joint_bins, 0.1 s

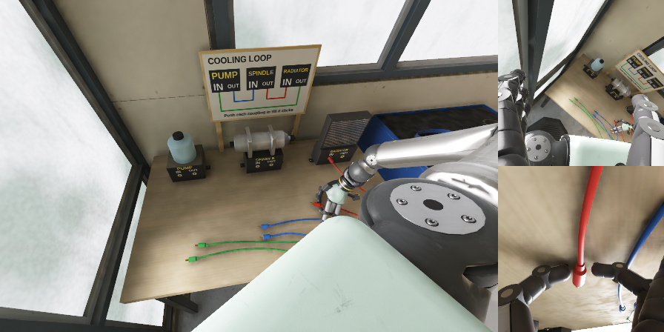R joints 71 101 -120 102 -32 15 -53, 273 -520 853, 19 33 -93, -79 61 6, 23, tips 0 -21 129, 23 102 130, 0 19 131, -23 103 129. L joints 56 144 38 115 -73 72 -100, 185 226 1621, 77 -18 -61, 8 -92 37, 126, tips 0 76 145, 23 -74 147, 0 -74 147, -23 -74 147. Torso joints 844. Base. Head -36 49. Camera 113 -48 1568, 53 -39 -75, -59 -81 0

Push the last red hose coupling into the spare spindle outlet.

128 128 128 129 128 128 128 47 128 128 128 128 128 128 128 128 128 128 128 128 128 128 128 128 128 128 128 255 128 128 128 128 128 128 128 128 128 128 128 128 128 128 128 128 128 128
